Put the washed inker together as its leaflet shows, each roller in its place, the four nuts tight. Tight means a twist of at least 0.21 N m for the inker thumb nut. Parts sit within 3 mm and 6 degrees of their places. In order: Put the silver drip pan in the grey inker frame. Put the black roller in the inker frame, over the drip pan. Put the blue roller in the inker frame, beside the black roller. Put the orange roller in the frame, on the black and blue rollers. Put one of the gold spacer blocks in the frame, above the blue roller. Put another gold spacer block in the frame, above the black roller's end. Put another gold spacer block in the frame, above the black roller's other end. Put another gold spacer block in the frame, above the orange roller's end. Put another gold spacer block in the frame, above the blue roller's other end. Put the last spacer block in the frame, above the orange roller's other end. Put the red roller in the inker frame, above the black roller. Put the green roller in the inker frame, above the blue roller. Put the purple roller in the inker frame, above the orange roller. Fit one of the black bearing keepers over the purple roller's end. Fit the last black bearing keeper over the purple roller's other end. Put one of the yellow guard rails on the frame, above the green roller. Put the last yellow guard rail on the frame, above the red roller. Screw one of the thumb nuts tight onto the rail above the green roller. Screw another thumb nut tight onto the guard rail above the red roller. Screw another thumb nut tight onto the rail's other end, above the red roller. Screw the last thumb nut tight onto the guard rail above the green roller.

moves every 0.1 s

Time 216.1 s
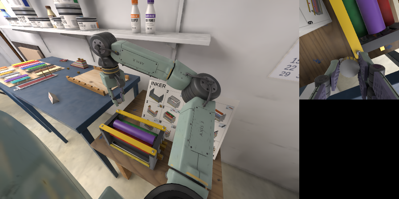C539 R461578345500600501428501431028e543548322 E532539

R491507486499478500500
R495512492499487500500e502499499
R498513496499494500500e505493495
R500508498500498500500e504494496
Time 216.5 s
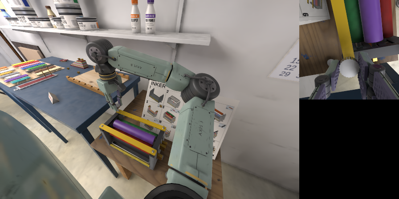C539 R459582341500600500441500419028e543548322 E532539

hold
hold
hold
R500501501
R500503501
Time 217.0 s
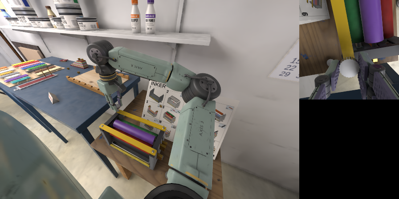C539 R459583342500600500441500419028e544548322 E532539

R500505501
R500506500
R500506500
R500505500
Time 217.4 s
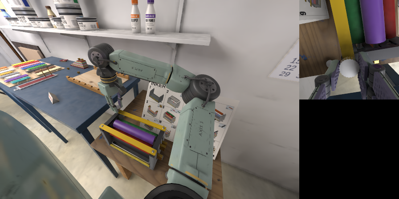C539 R459586342500600500441500419028e544549322 E532539

R500503500
hold
hold
R500501500500524500500
R500501500500547500500
